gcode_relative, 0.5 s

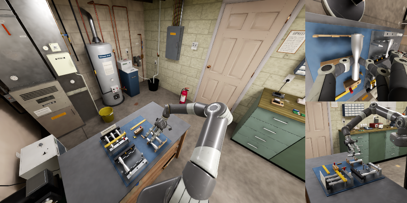R 540 -32 116, -26 48 -84, -41 74 54, 8, tips 0 -17 174, 30 100 175, 0 15 176, -30 100 175. Base. Camera 24 133 924, 77 -20 -61, -26 -97 0

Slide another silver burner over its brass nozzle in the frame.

G91 G1 X-48.8 Y98.4 Z17.5 A-0.1 B0.3 C-0.1 S0.0
